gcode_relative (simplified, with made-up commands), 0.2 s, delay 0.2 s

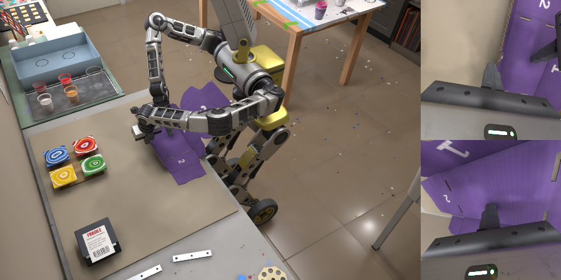R 399 -15 25, 0 46 -89, 0 -89 -46, 0. L 521 28 77, 1 -29 -96, -100 1 -1, 0. Base. Camera 783 1089 1196, -32 -61 -72, -88 47 0

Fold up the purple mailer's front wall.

T2 G91 G1 X-16.9 Y3.1 Z-2.7 A-4.2 B0.1 C0.3 S0.0
